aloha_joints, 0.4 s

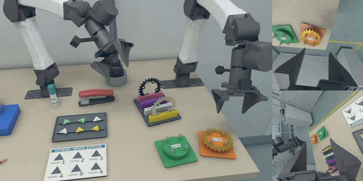R joints 61 -12 112 30 111 -107, 336 -4 1049, 66 45 -60, -10 -74 -66, 75. L joints -8 9 95 56 84 -16, 415 346 925, 36 -6 -93, 15 99 0, 75. Camera 961 -15 1408, -82 9 -57, 12 99 -1
[-0.148, 0.150, 1.650, 0.985, 1.460, -0.281, 1.00, 1.072, -0.207, 1.954, 0.525, 1.942, -1.863, 1.00]

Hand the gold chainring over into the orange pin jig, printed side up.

[-0.157, 0.060, 1.740, 0.943, 1.437, -0.288, 1.00, 1.072, -0.207, 1.954, 0.525, 1.942, -1.863, 1.00]
